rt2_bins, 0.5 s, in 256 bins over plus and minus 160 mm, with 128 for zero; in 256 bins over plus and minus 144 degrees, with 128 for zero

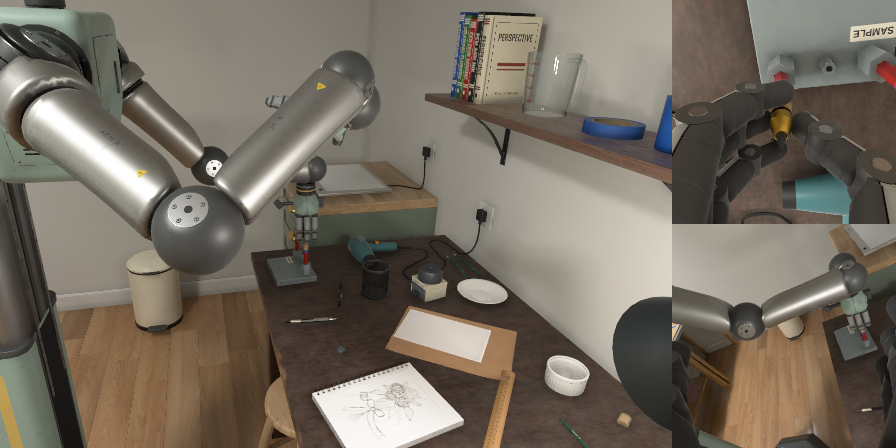R 497 -57 1354, -12 96 -25, 92 1 -38, 126, tips 0 -75 145, 23 74 147, 0 74 147, -23 74 147. L 577 367 905, 1 0 -100, 10 99 0, 10, tips 0 13 144, 23 -3 145, 0 -15 147, -23 -4 145. Base. Camera 313 -984 1520, 24 89 -38, 97 -25 3

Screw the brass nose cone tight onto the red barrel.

0 128 128 128 128 128 128 0 128 128 128 128 128 128 128 128 128 128 128 128 130 128 128 128 128 81 255 128 128 128 128 128 128 128 128 128 128 128 128 128 128 128
